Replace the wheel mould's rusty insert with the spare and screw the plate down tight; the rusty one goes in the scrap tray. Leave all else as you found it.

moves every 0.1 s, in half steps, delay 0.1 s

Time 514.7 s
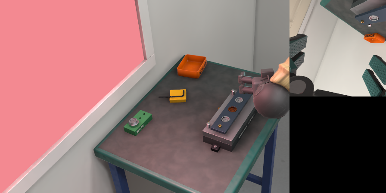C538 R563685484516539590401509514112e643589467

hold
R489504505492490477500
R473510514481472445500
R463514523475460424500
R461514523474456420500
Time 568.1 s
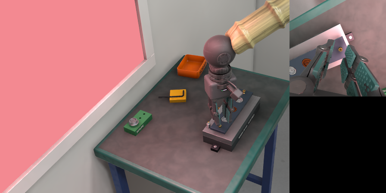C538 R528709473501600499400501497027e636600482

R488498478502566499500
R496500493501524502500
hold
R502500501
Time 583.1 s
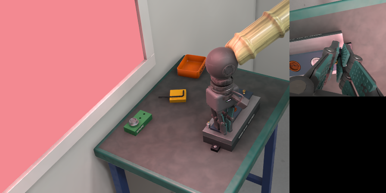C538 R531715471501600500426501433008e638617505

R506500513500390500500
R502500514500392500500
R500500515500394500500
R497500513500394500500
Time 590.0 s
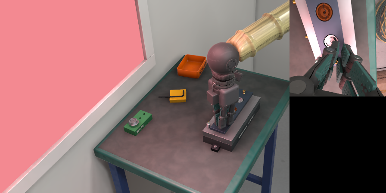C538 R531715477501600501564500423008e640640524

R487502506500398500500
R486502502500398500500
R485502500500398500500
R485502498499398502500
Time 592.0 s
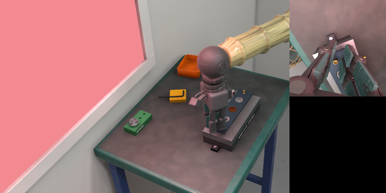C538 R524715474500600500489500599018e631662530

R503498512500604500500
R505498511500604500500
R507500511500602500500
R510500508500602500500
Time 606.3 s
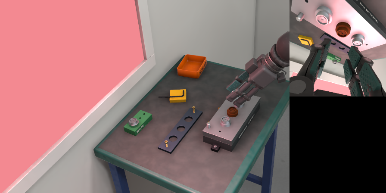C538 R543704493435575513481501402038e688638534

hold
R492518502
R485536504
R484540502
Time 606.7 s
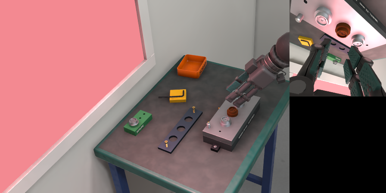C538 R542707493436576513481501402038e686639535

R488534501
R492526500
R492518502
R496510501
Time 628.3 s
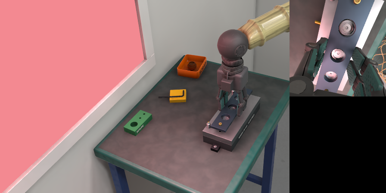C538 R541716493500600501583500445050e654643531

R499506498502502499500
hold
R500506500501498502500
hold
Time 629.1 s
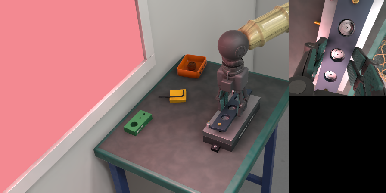C538 R541717493500600502583501445067e654643531

hold
hold
hold
R495500504490500486497
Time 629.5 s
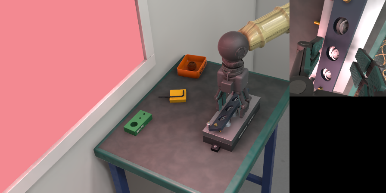C538 R541717493500600502583501445066e654643531

R488498508480502472493
R484500511476502467500
R488500508479500470500
R495504504486500481500
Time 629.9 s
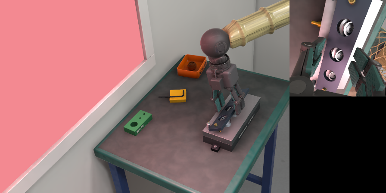C538 R538717495522597486580474446059e643648530

R499512498
R502508499
R502502499
hold
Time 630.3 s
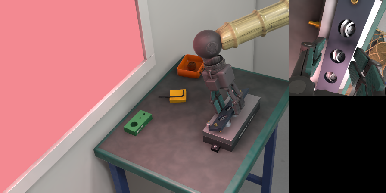C538 R538718495525596484579470447059e641650530

R500500500500500500460
R500500500500500500460
R500500500500500500460
R500500500500500500490
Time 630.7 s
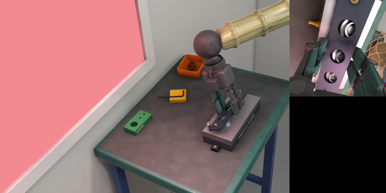C538 R538718495525595484579470447050e641650530

R500500500500500500490
R500500500500500500490
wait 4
R501498498504500507500
R501496498508500512500
R503494497511500516500
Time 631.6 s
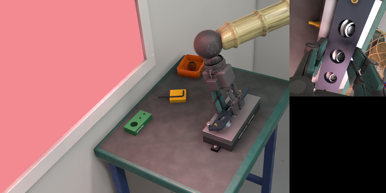C538 R538718495521597486580474446050e644649530

R503494497511500516500
R505494496511500516500
R505494495510500514500
R505494495510500514500
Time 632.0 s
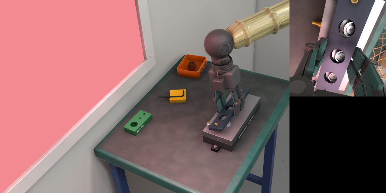C538 R539717495510599494582489444050e650645531

R505494495508500512500
R505496496507500511500
R505496496504500507500
R505496496504500505500
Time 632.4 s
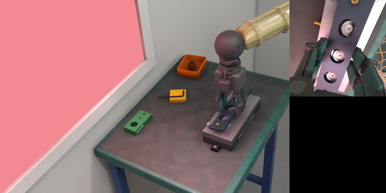C538 R540717494501600500583499444050e654643531

R503496497504500505500
R503498497504500507500
R501498498507500509500
R503500497509500510500
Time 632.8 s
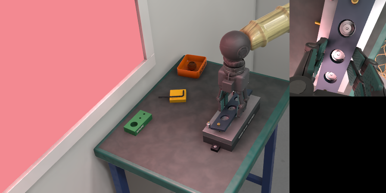C538 R541717493496600503583505444050e656642531

R501498498510500512500
R501496498508500512500
R502494499506500513500
R502496499505500509500
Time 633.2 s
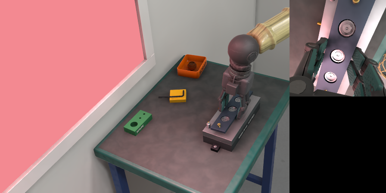C538 R541718493487599509582516445050e660641532

R502498499506500507500
hold
hold
hold
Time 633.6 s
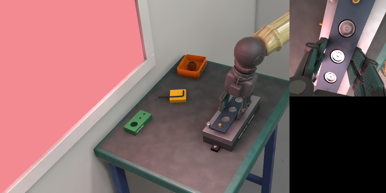C538 R541718493483598512581521445050e661640532

hold
R499500498
R499504498502500499500
hold
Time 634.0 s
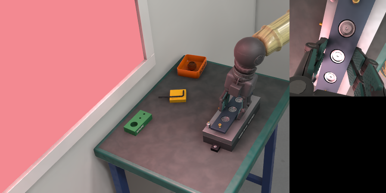C538 R541719493483598512581521445050e661640532

R500500500502500499516
hold
hold
hold
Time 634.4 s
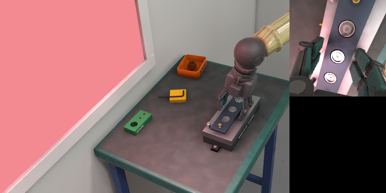C538 R541719493483598513581521445066e660640531

R499496498
R500478500500498500500
R503462503501488498491
R508462512504460493500
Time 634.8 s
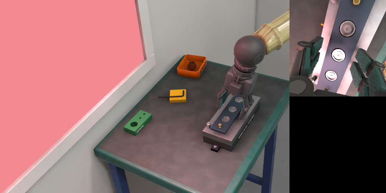C538 R542714493483598513583521449066e662639531

R509472525506430486483
R513484532506416484500
R513492532506412484500
R512494530506410484500
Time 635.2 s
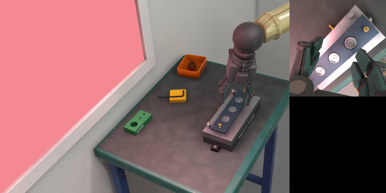C538 R544710500488599509599512506057e665643534

R512496530504410484485
R512496530503412487485e505536517
R514496529501412487500
R513496532501410487492
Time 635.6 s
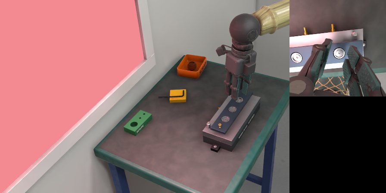C538 R547709507494600504574502567034e666651538

R512494530499410490500
R512494530497410490500
R511496524498430492500
R505498511499468496500
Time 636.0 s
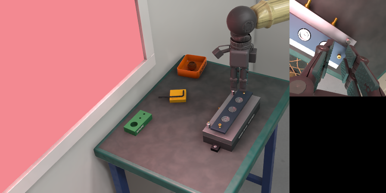C538 R550708513500600500520500598026e667656540

R500498500500492500500
hold
hold
R500518500500500500493
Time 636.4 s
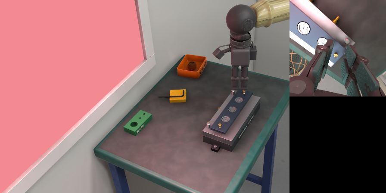C538 R550708513500600500516500599026e667656540

R499534498500500500492
R499534498
R500522500
R500512500
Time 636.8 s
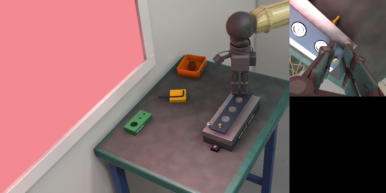C538 R550714513500600500516500599018e667659541

R500504500500500500482
hold
hold
hold
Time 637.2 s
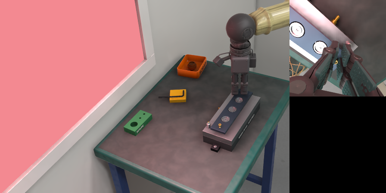C538 R550715513500600500516500599008e667659541

R500498500500508500500
R501498504500544500500
R505498509500582500500
R507498511500600500500e509482495
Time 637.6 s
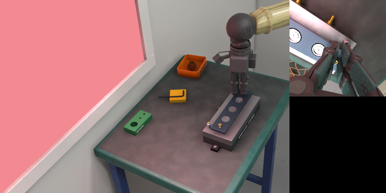C538 R550715514500600500547500588008e668657541

R508500508501604498500e509482495
R510498508501604498500
R512498505500602500500
R513498501500604500500
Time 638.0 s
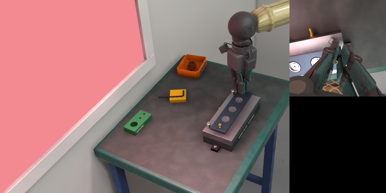C538 R553715516500600500596500528008e671652540

R514498498500604500500
R513498496499602498500
R511498493499602498500
R510498491499602498500
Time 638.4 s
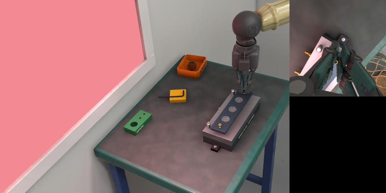C538 R555715516500600500587500452008e674645537

R508498490500604500500
R507498488500604500500
R505498486500604500500
R502498485500604500500
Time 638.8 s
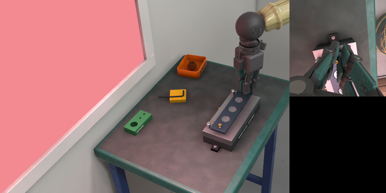C538 R557715513500600500527500404008e674637533

R498498486500602500500
R496498487500602500500
R494498487500604500500
R490498488500606500500
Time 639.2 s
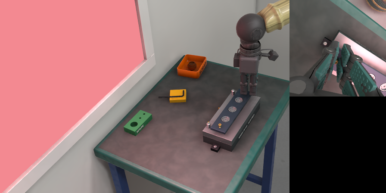C538 R557715510501600500450501413008e672628527

R489498491500608500500
R487498491500608500500
R486498495502610499500e476456459
R485500498502612499500
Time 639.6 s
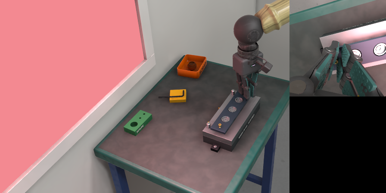C538 R554715509501600500402501479008e667618518

R485498500502612501500
R487498504502612501500
R489498505502600499510
R493498504502556499500
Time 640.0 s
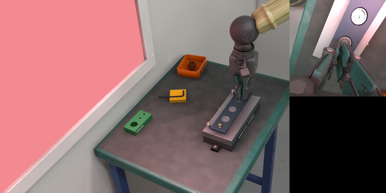C538 R551715509501600500418501557009e661608507

hold
hold
R500500500500500500500
hold
hold
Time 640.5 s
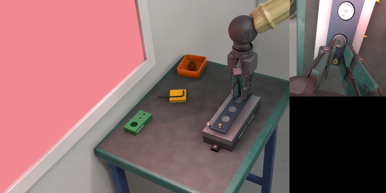C538 R551715509501600500423501563018e660607506

R505500496500452500500
R511500493500404500500
R516502498500388500500
R516502498500388500500
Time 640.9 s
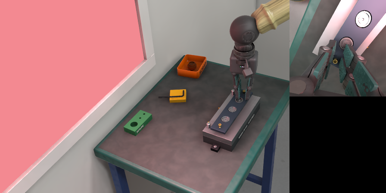C538 R553715509501600500401501511018e665614514

R512500499500390500500
R511498503500390500500
R512500507498392501500
R511500509498392499500
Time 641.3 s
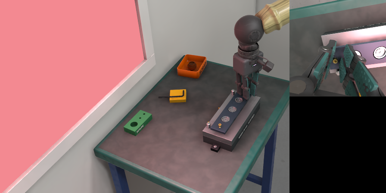C538 R556715510500600500426500433018e671625524

R507500511500394500500
R503502512500396500500
R503502512500398500500
R501500512500398500500
